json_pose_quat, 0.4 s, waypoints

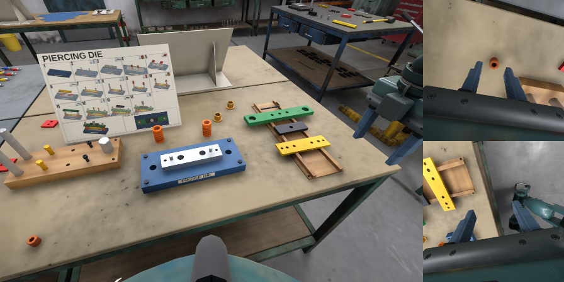R 387 -331 213, -1 0 -100, -96 -27 1, 68. L 347 587 51, 0 1 -100, 96 26 0, 40. Base. Head 0 43. Camera 112 0 482, 73 0 -68, 0 -100 0
{"right": {"position": [0.387, -0.331, 0.213], "rotation": [0.003, 0.796, -0.605, -0.004], "gripper": 0.068}, "left": {"position": [0.347, 0.587, 0.051], "rotation": [0.003, -0.607, -0.795, -0.002], "gripper": 0.040}, "base": [0.000, 0.000, 0.000], "head": [-0.001, 0.752]}

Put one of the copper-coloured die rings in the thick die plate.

{"right": {"position": [0.388, -0.331, 0.213], "rotation": [0.004, 0.796, -0.605, -0.003]}, "left": {"position": [0.349, 0.587, 0.034], "rotation": [0.001, -0.607, -0.795, 0.002]}}
